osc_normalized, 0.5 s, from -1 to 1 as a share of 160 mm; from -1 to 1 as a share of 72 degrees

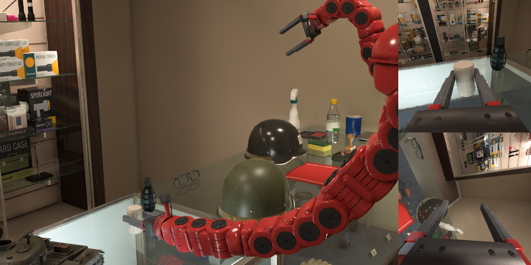R 732 -424 1486, 86 -7 -51, 47 -28 84, 80. L 834 277 1011, 99 -14 -9, -14 -99 0, 43. Camera -171 1182 1577, 62 -75 -23, -77 -63 -2

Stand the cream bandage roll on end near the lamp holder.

[0.000, 0.000, 0.000, 0.000, 0.000, 0.000, -1.00, -0.005, -0.001, -0.001, 0.000, 0.000, 0.000, 0.09]
